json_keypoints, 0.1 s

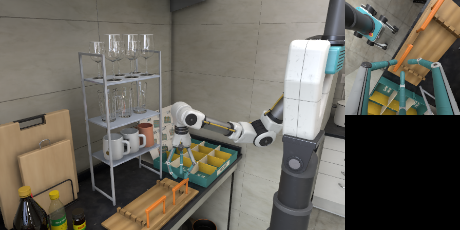R 452 33 149, 0 0 -100, 100 10 0, 35, tips 0 -24 199, 21 12 199, -21 12 199. Base. Camera -143 823 746, 60 -74 -31, -77 -63 1
{"arm": {"points": [452.1, 33.1, 269.5, 423.9, 30.5, 149.6, 479.1, 35.8, 149.3], "thumb": [0.0, -24.2, 199.1], "index": [20.9, 11.9, 199.0], "middle": [-20.9, 12.1, 199.1]}, "base": [0.0, 0.0, 0.000]}

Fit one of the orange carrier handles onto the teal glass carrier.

{"arm": {"points": [446.8, 40.9, 268.2, 419.3, 38.9, 148.2, 474.5, 42.0, 148.3], "index": [21.1, 11.9, 199.0], "middle": [-20.9, 12.2, 199.1]}, "base": [0.0, 0.1, 0.000]}
